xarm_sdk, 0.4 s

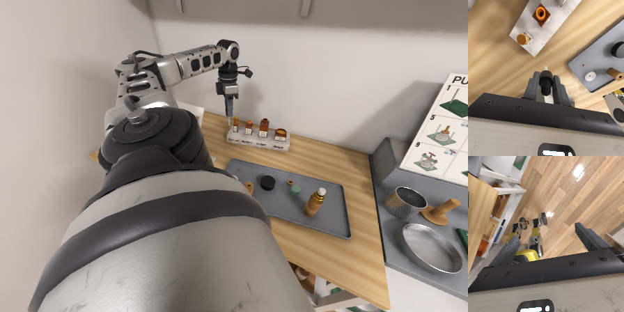R 292 -278 363, 0 0 -100, 0 -100 0, 110. L 280 649 192, 0 0 -100, -13 -99 0, 26. Base. Head 68 43. Camera 71 77 514, 27 67 -69, 93 -37 0
right.set_servo_cartesian([292.3, -277.9, 362.5, 180.0, 0.0, 0.0])
right.set_gripper_position(850)
left.set_servo_cartesian([280.0, 649.3, 191.9, -179.9, 0.0, -7.4])
left.set_gripper_position(199)
base.move(0.0, 0.0, 0.0)
head.move(68.0, 43.3)

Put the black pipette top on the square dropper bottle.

right.set_servo_cartesian([291.9, -278.8, 362.4, 180.0, 0.0, 0.0])
left.set_servo_cartesian([281.6, 648.3, 192.2, -179.8, 0.1, -7.4])
left.set_gripper_position(0)
base.move(0.0, 0.0, -6.8)
head.move(67.9, 43.3)
